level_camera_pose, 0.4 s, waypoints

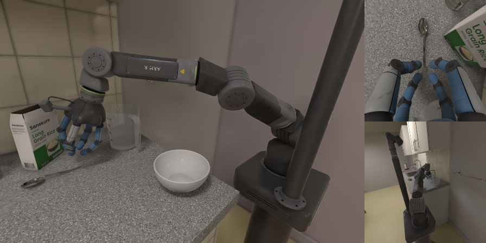R -288 271 448, -33 93 -14, -6 13 99, 26, tips 0 -21 146, 22 0 147, 0 21 147, -21 0 147. Camera 1253, 2 36 93, 100 -6 0
R428568362467593486494513599026t500500500i500500500m500500500r500500500

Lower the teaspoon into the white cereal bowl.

R423580359467593486495513599026t500499500i501500500
